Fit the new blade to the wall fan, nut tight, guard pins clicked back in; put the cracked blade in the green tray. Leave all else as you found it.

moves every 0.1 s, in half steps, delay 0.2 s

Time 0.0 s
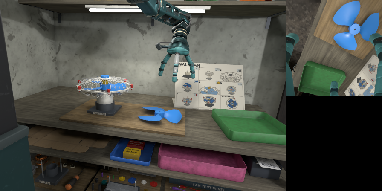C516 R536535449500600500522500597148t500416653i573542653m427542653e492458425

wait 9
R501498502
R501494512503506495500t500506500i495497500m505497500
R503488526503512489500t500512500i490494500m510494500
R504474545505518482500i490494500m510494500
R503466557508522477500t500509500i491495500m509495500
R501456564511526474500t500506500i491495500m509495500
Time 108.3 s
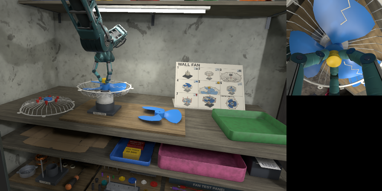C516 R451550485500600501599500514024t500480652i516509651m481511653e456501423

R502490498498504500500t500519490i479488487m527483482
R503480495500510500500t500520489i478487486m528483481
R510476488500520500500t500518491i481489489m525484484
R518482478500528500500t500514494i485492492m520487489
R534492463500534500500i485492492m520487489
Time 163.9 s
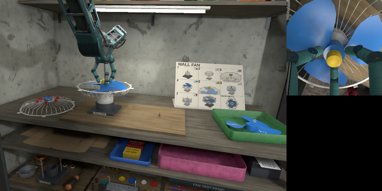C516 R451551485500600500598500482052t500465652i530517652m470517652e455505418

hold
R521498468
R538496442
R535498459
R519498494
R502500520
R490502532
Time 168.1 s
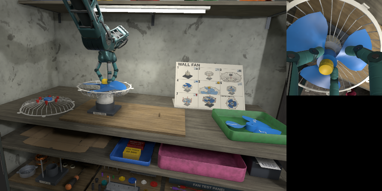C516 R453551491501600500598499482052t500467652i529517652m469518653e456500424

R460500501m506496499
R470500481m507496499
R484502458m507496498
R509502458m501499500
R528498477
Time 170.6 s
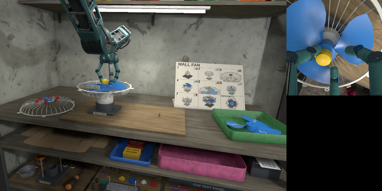C516 R456551486500600500599500483055t500461653i529517652m471517653e458502421

R464498501t500499500
R468498483
R465500478
R459500485t500499500m503498499
R457500498
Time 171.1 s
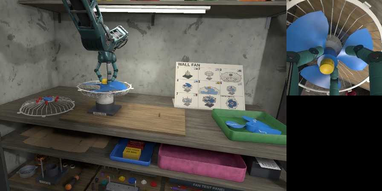C516 R452551491501600500598499482054t500467652i530517652m468519653e456501423

R462500495m507496498
R474502470
R494502454
R516500467m500500501
R531498482m499501500
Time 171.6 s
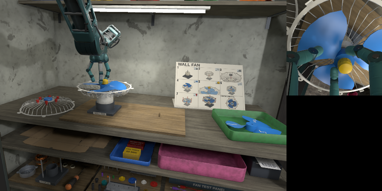C516 R443551487500600500598500482052t500466653i530517652m471517652e451505419

R537502481
R531502472i496498499
R522500463i495497499m499500500
R523500469i494496499
R539500493i493496499
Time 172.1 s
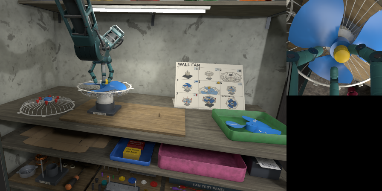C516 R449552480500600501598500483055t500466653i534520653m471517652e454509413

R542500517i497498499
R520500531i501500500
R501502536
R500500545
R512500543
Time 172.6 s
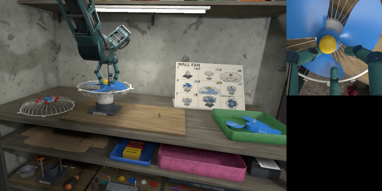C516 R456552479500600499598500483051t500465653i528516652m471517652e457508414

R523500536t500506499
R516500534
R486500537t500507498
R464500527t500504499
R464498503t500499500
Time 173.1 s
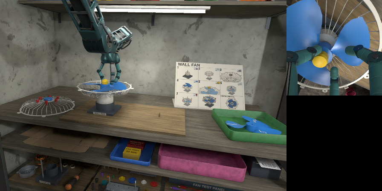C516 R458552489500600500598500482053t500464653i529517652m471517652e459501422

R468498483
R465500478
R459500485
R457500500m505497499
R463500507m507496499
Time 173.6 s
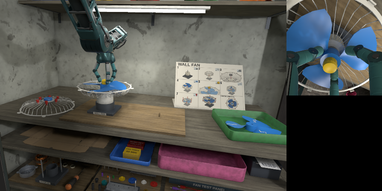C516 R451552490500600500598500482055t500466652i529517652m466520653e455502422

R472500503
R500500490m507496499
R544500474m501499500
R560500471m499501500
R540498483
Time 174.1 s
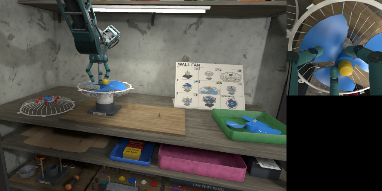C516 R443552489500600500598500482051t500466652i529517652m472516652e452504421

R511500494
hold
hold
hold
hold
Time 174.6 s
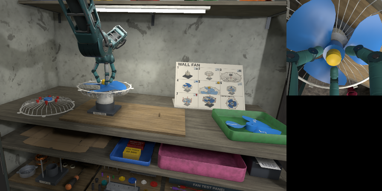C516 R451552485500600500598500482051t500466652i529517652m471517652e455505418

hold
hold
R502500500
hold
hold
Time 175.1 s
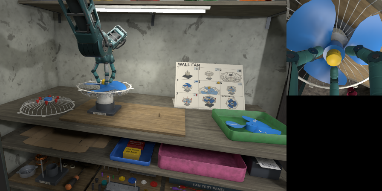C516 R451552485500600500598500482051t500466652i529517652m471517652e455505418

hold
R521500468
R538500442
R533500459
R517498495
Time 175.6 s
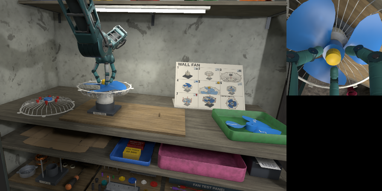C516 R453552483500600500598500482052t500466652i529517652m471517652e456507416

R502498522
R492502532
R494500544
R507500550
R520500543
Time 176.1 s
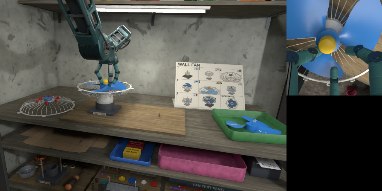C516 R456552480500600499599500483053t500464652i529517652m471517652e457507415

R523500535t500507499
R500500535t500508499
R472498534t500507499
R460498513t500501500
R468498490t500498500
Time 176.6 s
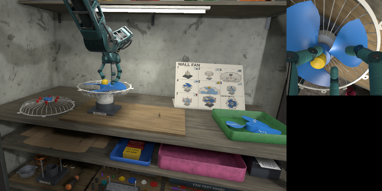C516 R458552490500600499598500482051t500466652i529517652m471517652e459500423

R470500479
R460500483
R456500494
R459500499m506497499
R470500481m507496499
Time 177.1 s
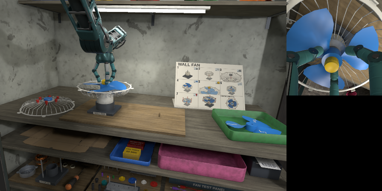C516 R450552489500600500598500482055t500466652i529517652m466520653e455502422

R484500458m507496498
R507502460m502499499
R526498477m499500500
R535498481
R536500473
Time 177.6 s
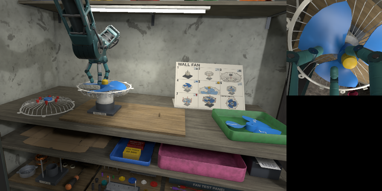C516 R443552483500600501598500483051t500466652i530517652m472516652e451508416

R526500467i495497499
R520500464i494496498
R532500486i494496498
R547500510i495497499
R532500529i500500501
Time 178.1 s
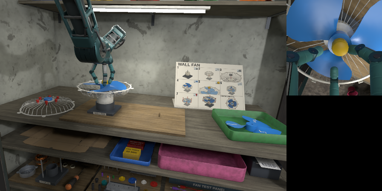C516 R451552477500600500598500482053t500466652i532518653m471517652e454510411

R507502535
R497500541
R505498548i501501500
R519498549
R529500546t500506499
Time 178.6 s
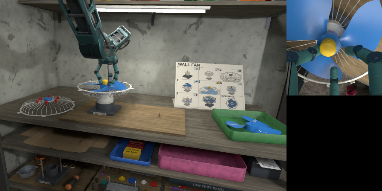C516 R456552481499600499599500483053t500463653i529517653m471517652e457506416

R522502533t500508499
R505498515t500508499
R470496483
R444498459t500499500
R453500468
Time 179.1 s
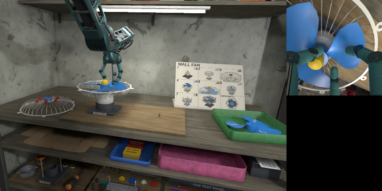C516 R459552490500600499598500482051t500467652i530517653m471517652e459500423

R481500487t500498500
hold
hold
hold
hold
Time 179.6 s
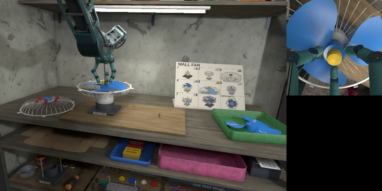C516 R451552485500600500598500482052t500466653i530517653m471517652e455505418

hold
hold
R498500500
R498502502
hold
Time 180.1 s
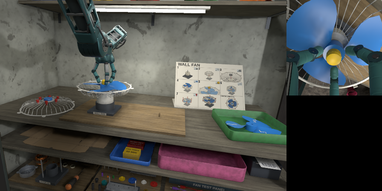C516 R451552485500600500598500482052t500466653i530517653m471517652e455505418

hold
hold
R500498498500466500500t500505500i496497500m504498500
R500500500500436500500
R500498502500448500500t500505500
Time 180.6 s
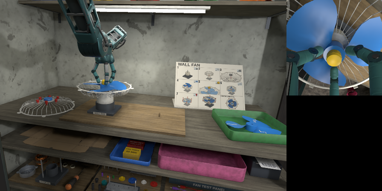C516 R451552485500600500598500482052t500466653i530517653m471517652e455505418

Rt500502499i497498499m503499499
Rt500509497i489494496m511494496
Rt500502499i498499499m502499499
Rt500507498i492495497m508496497
Rt500496502i504502502m496502502
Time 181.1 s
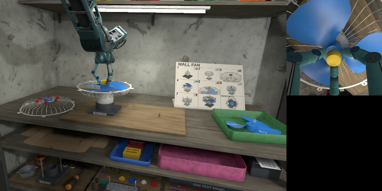C516 R451552485500600500599500514033t500475651i521512651m479512650e456501423

hold
Rt500495502i505503503m495503503
Ri503502501m498501501
R502500500t500499500i501501500
hold
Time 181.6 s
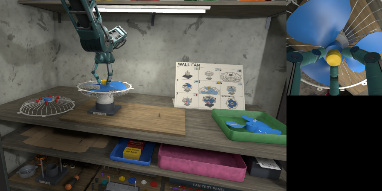C516 R451552485500600500599500513040t500472653i524514653m476514653e456501423

hold
R500500500t500505500i496498500m504498500
hold
Rt500505500i496498500m504498500
Rt500505500i496498500m504497500
Rt500501500i496498500m504498500
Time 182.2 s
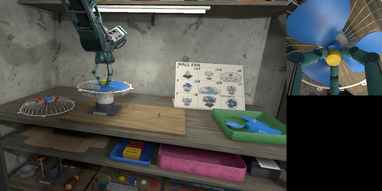C516 R451552485500600500599500513033t500476653i521512652m479512652e456501423

Ri496498500m505497500
Rt500499499i496498500m500500499
Rt500515494i485491492m516491491
Rt500527486i471483480m530483479
Rt500531482i467480473m535479473
Rt500525487i473484480m530483480
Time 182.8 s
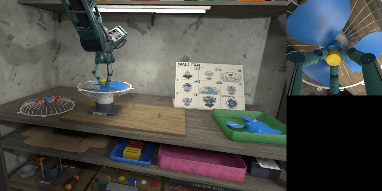C516 R451552485500600500599500513027t500477652i517510653m481511652e456501423

Rt500525486i471483479m531482478
Rt500528484i468481475m535480474
Rt500531481i465480471m538478469
Rt500532480i464479469m539477467
R502498498500524500500
R502498498500566500500
R502498498500596500500
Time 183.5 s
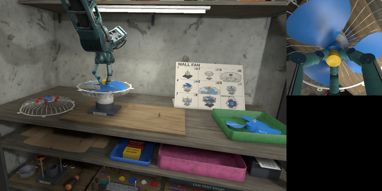C516 R451552485500600500599500512023t500480651i516509651m482510652e456501423

R502498498500608500500
R500496498502612500500
R500496498502612500500
R498496498502614500500
R498496500502614500500
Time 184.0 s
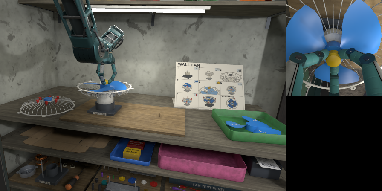C516 R452552485500600499573499432023t500480651i516509651m482511652e453510412

R499496504502592500500m537478468
R499496504502550500500
R503496504502518498500
Rt500531481i461478468m536478469
hold
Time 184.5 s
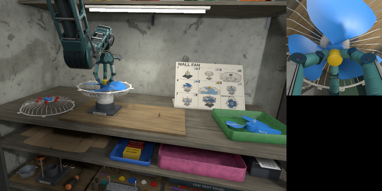C516 R451552485499600500514500401023t500481651i518511652m484509651e448514405

Rt500516492i478487487m521487487
Rt500501500i499500500m501500500
Rt500499500i501500500m499500500
Rt500499500i501500500m499501500
Rt500499499i501500499m500500499
Rt500498499i502501500m500500499
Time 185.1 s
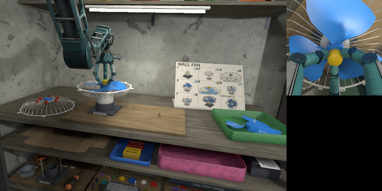C516 R451552485500600500513500401027t500479652i520511652m481511652e448514405

Rt500491500i507504500m493504499
Rt500487500i509505500m490506499
Rt500490501m489506499
Ri505503500m495503500
Rt500500501m499501501
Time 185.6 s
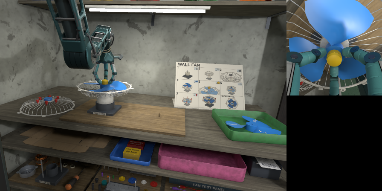C516 R451552485500600500512500401042t500470652i525514652m475514652e448514405

hold
hold
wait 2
R500482498
R500466498
R500466500
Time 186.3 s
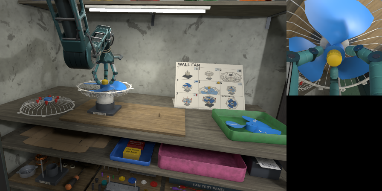C516 R451552485500600500512500401052t500466653i530517652m470517653e448514405

R500478500
R500488500
R500494500
hold
hold
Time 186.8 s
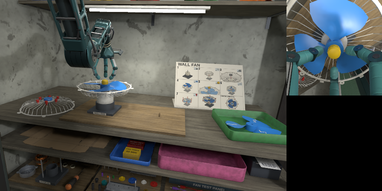C516 R451545485500600500512500401052t500466653i530517652m470517653e448513407

Rt500499500
Rt500492502i506504503m494503502
Rt500476504i520512504m480511504
Rt500463502i534520502m466520502
Rt500460498i536521498m463521498
Ri526515496
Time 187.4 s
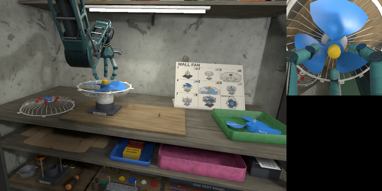C516 R451545485500600500512500401079t500451656i541524656m459524656e448513407

Rt500484496
Rt500494498
hold
hold
R478498504500494500500t500512501i496498500m504498500
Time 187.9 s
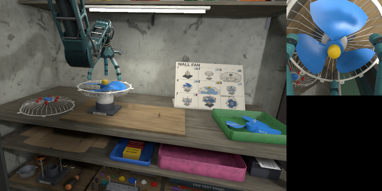C516 R451545485500600500512500401148t500416652i572542653m428542653e448513407

R454496506500488500500t500515501i491495500m509495500
R428492509500482500500t500513500i490494500m509495500
R411490512500478500500t500507499i491495499m509495499
R399488514500476500500t500504499i491495499m509495499
R395488515500474500500t500503500i490494500m509495500
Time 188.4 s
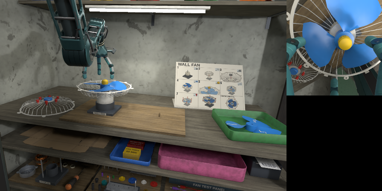C516 R440544486500600500521500402128t500430653i563537653m437537653e445513408

R395488513500474500500t500504500i489494500m510494500
R395488513500474502500t500506500i489494500m510494500
R395488513500474502500t500508500i489494500m510494500
R395488515500474502500t500508500i489494500m510494500
R395488513500474500500t500508500i489494497m510494499
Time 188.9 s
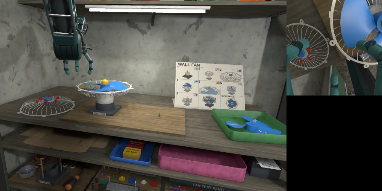C516 R413541490500600500544500410101t500437652i548528652m451528653e435509414

R395488513500474500500t500508500i490494492m510494494
R395488515500474502500t500508500i490494488m510494490
R397488515500474502500t500510500i494497492m511494485
R406490511500478502500t500512494i496498493m504498493
R423492510502482502500t500512491i497498495m504498494
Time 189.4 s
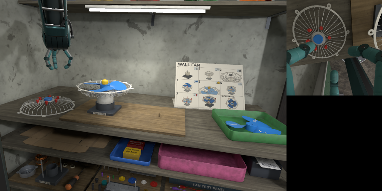C516 R385538494500600499564499423067t500449652i532518643m467519645e422500421

R447494508502486502500t500511487
R468494504500492502500t500509493i497498498m504498497
R486496501500496502500t500508500i492495496m508495495
R498498500t500499500i500500499m500500499
Rt500500496i501501500
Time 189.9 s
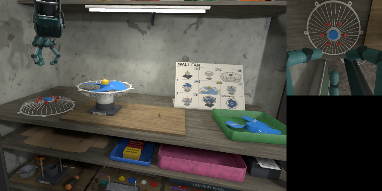C516 R369536496500600500573500432047t500467640i527516637m473516637e413490426

Rt500498495i504503501
Rt500500497
R500508500t500500499e500506500
R500518500t500500499e500518500
R500532500e500532500
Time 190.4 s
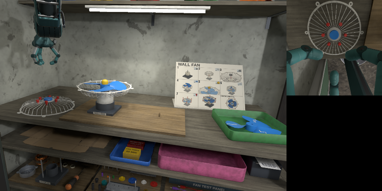C516 R369536496500600500574500432047t500467637i527516636m473516636e413490426

R500542500e500542500
R500554500e500546498
R500552500e500544498
R500546500e500542500
R500540500e500542500
